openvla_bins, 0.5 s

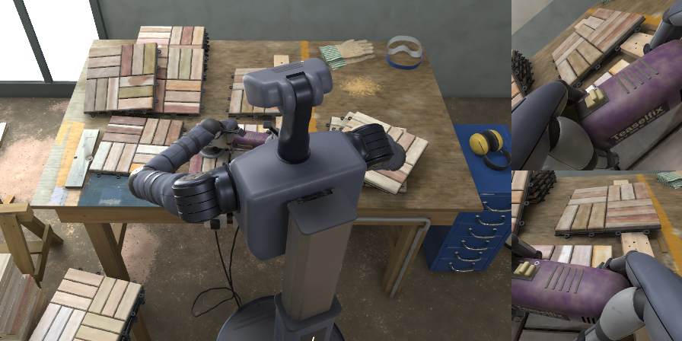R 21 -90 1827, -60 41 68, 26 -70 66, 74, tips 15 -9 124, 21 103 125, 4 59 126, -12 57 122, -28 90 109. L -80 -104 1840, 15 58 80, -25 80 -54, 43, tips 18 -10 126, 20 -71 124, 4 -65 125, -12 -68 122, -28 -77 109. Base. Camera 1380, 1 -66 -75

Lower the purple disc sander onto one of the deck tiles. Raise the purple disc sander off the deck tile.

128 128 128 128 128 128 85 129 157 129 127 113 131 129 122 124 128 145 128 128 127 128 128 128 128 128 128 128 75 128 128 128 128 128 128 128 128 128 128 128 128 128 128 128 128 128 128
